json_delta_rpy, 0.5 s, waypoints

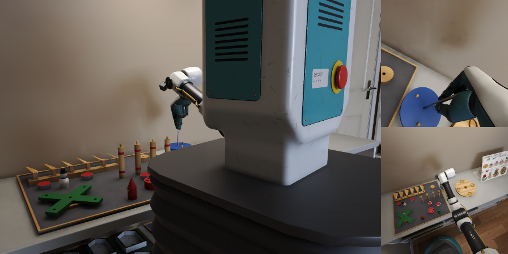R 634 -392 963, 0 -2 -100, 94 -34 1, 0, tips 16 35 125, 17 51 126, 6 44 67, -10 42 59, -22 40 54. Base. Camera -263 427 1205, 70 -69 -20, -71 -71 0

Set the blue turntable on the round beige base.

{"arm": {"position": {"x": -67.4, "y": -108.7, "z": -0.7}, "rotation": {"roll": 0.0, "pitch": 0.1, "yaw": 0.2}, "thumb": {"thumb_x": 0.3, "thumb_y": 8.4, "thumb_z": -3.1}, "index": {"index_x": 0.9, "index_y": -7.9, "index_z": -2.7}, "middle": {"middle_x": 0.0, "middle_y": 0.0, "middle_z": -1.1}, "ring": {"ring_x": -0.1, "ring_y": 0.8, "ring_z": -1.2}, "little": {"little_x": 0.0, "little_y": 1.0, "little_z": -1.0}}, "base": {"forward": -0.1, "left": 0.0, "turn_left": 0.0}}
